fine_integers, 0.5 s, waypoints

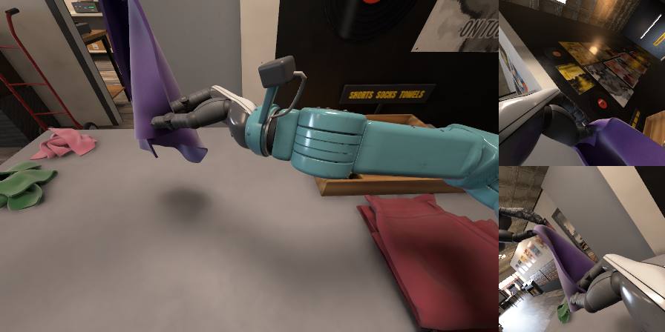R 441 123 1140, -13 98 -14, 99 14 0, 0, tips 16 35 125, 21 48 125, 6 49 126. L 501 161 1301, 51 -57 -65, -43 48 -76, 2, tips 15 -37 124, 21 -54 127, 4 -54 126. Base. Head 0 43. Camera 188 0 1280, 73 0 -68, 0 -100 0
44107,12309,114026,-12028,-13795,-10458,0,1551,3488,12495,2114,4803,12491,608,4935,12644,50141,16084,130149,-9374,24330,-11324,156,1499,-3743,12434,2121,-5439,12651,417,-5360,12571,0,0,0,2,7489

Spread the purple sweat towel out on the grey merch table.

45409,9622,114317,-12383,-14535,-10130,0,1908,6966,10837,1823,2726,11337,475,3568,11870,50816,15552,129579,-9462,24576,-10957,0,1941,-7078,10793,1886,-2903,11394,492,-4267,11957,0,2,0,2,7489
